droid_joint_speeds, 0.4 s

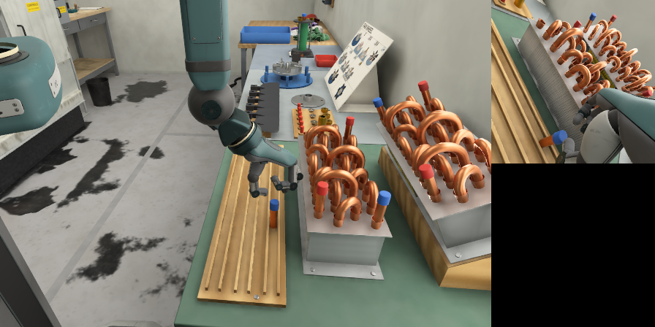R joints 22 53 127 -37 -11, 475 -162 74, -3 -11 -99, 97 -24 0, 15, tips 17 26 107, 17 68 108, 6 44 75. Torso joints 847. Base. Camera 194 -583 468, 39 75 -53, 89 -46 -1

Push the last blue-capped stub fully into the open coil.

[0.00, 0.02, -0.01, -0.01, 0.00, 0.84, 0.000, 0.000, 0.000, 0.000, 0.000, 0.000, 0.000, 0.000, 0.000, 0.000, 0.000, 0.000, 0.000]
